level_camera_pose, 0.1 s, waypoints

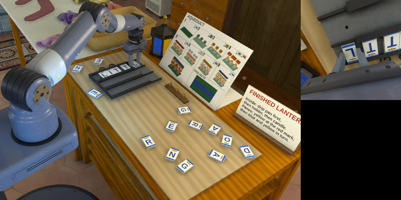R -28 845 1315, 0 100 -1, -80 -1 -61, 34. Base. Camera 878, 4 64 77, 100 -6 0
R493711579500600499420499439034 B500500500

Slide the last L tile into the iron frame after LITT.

R493711578500600499421499439000
